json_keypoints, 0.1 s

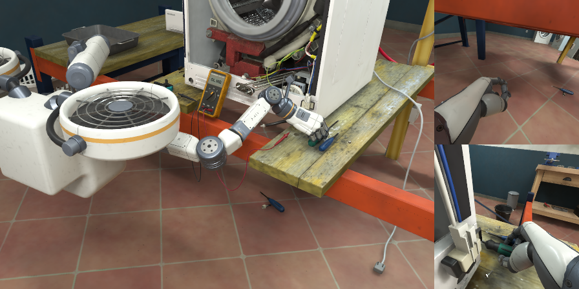R 374 -686 581, 48 -24 -85, -17 -97 18, 14, tips 15 28 124, 15 70 125, 6 43 74, -10 40 66, -21 39 60. L 298 71 256, 26 -67 -69, -95 -29 -8, 0, tips 33 -78 94, 28 -110 122, 6 -40 64, -10 -38 59, -22 -38 55. Camera -779 -915 1238, 75 39 -53, 47 -88 1
{"right": {"points": [317.3, -657.9, 682.3, 377.1, -669.8, 577.6, 371.5, -702.5, 583.6], "thumb": [15.1, 27.8, 124.4], "index": [15.4, 69.6, 125.3], "middle": [6.3, 43.3, 74.4], "ring": [-10.4, 40.2, 66.4], "little": [-21.3, 39.1, 59.7]}, "left": {"points": [266.1, 151.7, 339.2, 288.1, 68.5, 255.0, 307.2, 74.2, 256.7], "thumb": [32.8, -78.1, 94.4], "index": [28.3, -109.6, 121.7], "middle": [5.5, -40.4, 64.0], "ring": [-10.0, -37.9, 58.9], "little": [-22.1, -37.8, 54.7]}}

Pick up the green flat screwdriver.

{"right": {"points": [317.3, -658.1, 682.1, 375.9, -676.6, 578.6, 372.6, -696.0, 582.1], "thumb": [16.0, 35.9, 121.8], "index": [16.8, 57.3, 122.8], "middle": [6.3, 43.3, 71.4], "ring": [-9.5, 40.2, 63.4], "little": [-20.8, 39.1, 57.2]}, "left": {"thumb": [32.9, -78.2, 95.1], "index": [28.4, -109.8, 121.7], "middle": [5.5, -40.4, 63.9], "ring": [-10.4, -37.1, 59.1], "little": [-22.0, -37.9, 54.7]}}
